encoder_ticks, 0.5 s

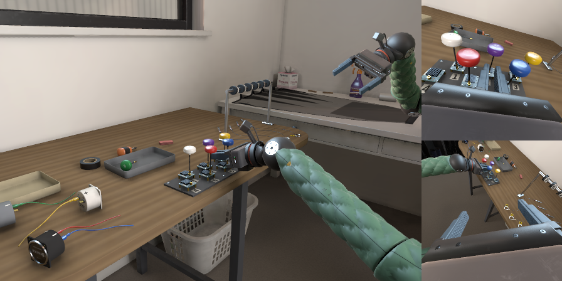R joints 47 44 -42 141 -132 73 6, 622 -57 271, 61 59 -53, 80 -47 38, 110. L joints 25 39 -28 104 10 -38 -144, 917 301 66, 95 -16 -26, -17 -99 0, 13. Torso joints 620. Camera 495 1113 414, 45 -83 -31, -87 -49 2
2582,2548,1565,3649,544,2873,2113,110,2334,2488,1731,3231,2163,1620,411,13,620

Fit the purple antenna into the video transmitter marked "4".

2582,2548,1565,3649,544,2873,2113,110,2355,2478,1718,3202,2165,1629,407,13,620
